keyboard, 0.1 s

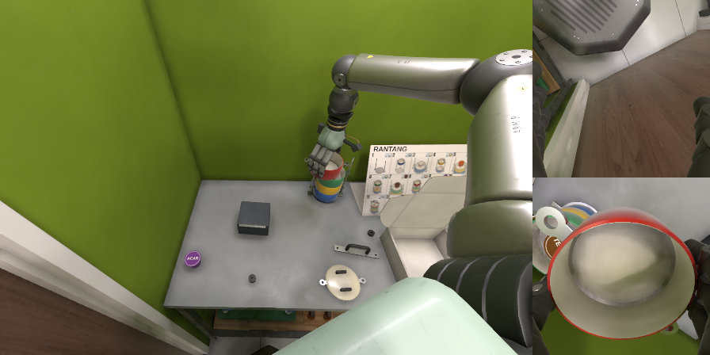R 211 510 568, 0 100 0, -72 -1 -70, 107, tips 0 -62 146, 23 58 147, 0 62 146, -23 58 147. L -225 787 -61, 9 98 -20, -52 -12 -85, 126, tips 0 76 145, 23 -74 147, 0 -74 147, -23 -74 147. Base. Head -24 46. Camera 1602, 0 72 70, 100 0 0

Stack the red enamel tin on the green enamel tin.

R> d14 r2 w18 q2 x15
